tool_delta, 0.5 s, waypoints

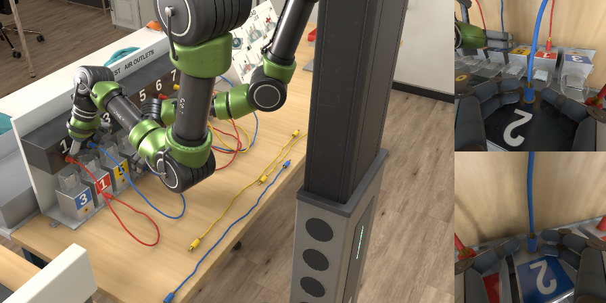R -290 943 1224, -40 91 -12, -43 -31 -85, 30, tips 0 -25 130, 12 23 130, -12 22 130. L -389 767 1103, -4 91 41, -59 31 -75, 30, tips 0 25 130, 12 -23 131, -12 -23 131. Base. Camera 971, -1 58 81, 100 2 0

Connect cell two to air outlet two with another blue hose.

R501502499500500500499t500502500i500500500m500502502 L502499499500500500498t500500500i500500500m500501500 B500500500
